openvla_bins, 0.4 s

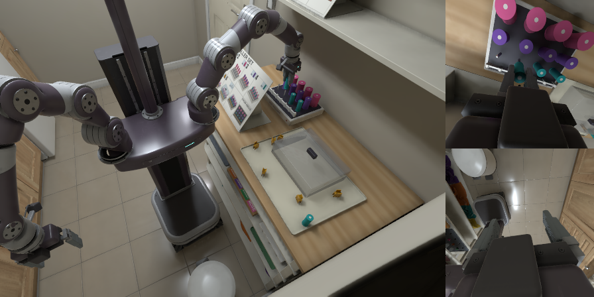R -478 305 649, 0 62 79, -86 41 -31, 94. L 339 -354 1145, 14 54 83, 55 66 -51, 24. Base. Camera 840, 0 -62 -79

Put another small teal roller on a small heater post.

128 128 128 128 128 128 255 130 136 138 128 128 128 0 128 128 128
